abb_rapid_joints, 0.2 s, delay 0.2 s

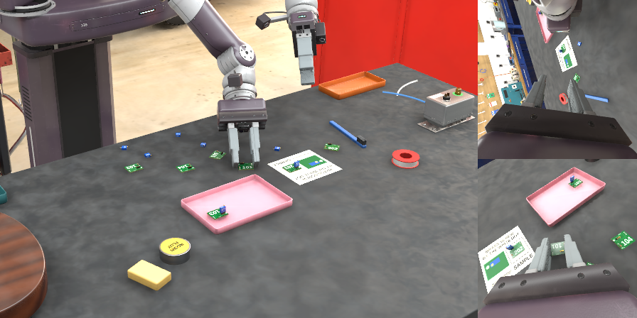R joints -32 59 45 33 105 -47 123, 626 -24 879, 65 -42 -63, -56 -83 -1, 29. L joints 16 11 76 55 95 42 -53, 581 179 999, 66 -51 -55, -32 47 -82, 44. Torso joints 762. Camera 1608 -882 1585, -67 57 -48, 64 77 2
T_ROB_R: MoveAbsJ [-31.6,59.4,44.5,32.7,105.4,-46.7,122.6], vmax, fine, tool0;
T_ROB_R: g_MoveTo 28.9;
T_ROB_L: MoveAbsJ [15.5,11.4,75.6,55.1,95.0,42.3,-53.1], vmax, fine, tool0;
T_ROB_L: g_MoveTo 43.9;
Set_torso [761.6];

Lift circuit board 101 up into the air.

T_ROB_R: MoveAbsJ [-31.8,58.7,44.8,33.1,105.1,-46.8,122.3], vmax, fine, tool0;
T_ROB_R: g_MoveTo 0.0;
